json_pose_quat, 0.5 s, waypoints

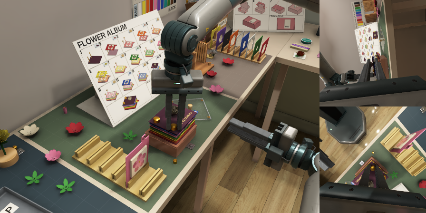R 565 -24 104, 0 -1 -100, 81 58 0, 19. L 430 -147 79, 100 -9 0, 0 0 -100, 16. Base. Camera 258 531 631, 44 -68 -59, -83 -56 2
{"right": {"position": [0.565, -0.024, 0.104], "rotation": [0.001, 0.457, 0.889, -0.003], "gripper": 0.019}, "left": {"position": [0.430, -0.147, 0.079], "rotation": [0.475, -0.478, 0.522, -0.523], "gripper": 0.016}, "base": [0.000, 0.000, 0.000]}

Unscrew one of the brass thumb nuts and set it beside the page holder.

{"right": {"position": [0.565, -0.023, 0.105], "rotation": [-0.001, -0.129, 0.992, -0.001], "gripper": 0.014}}
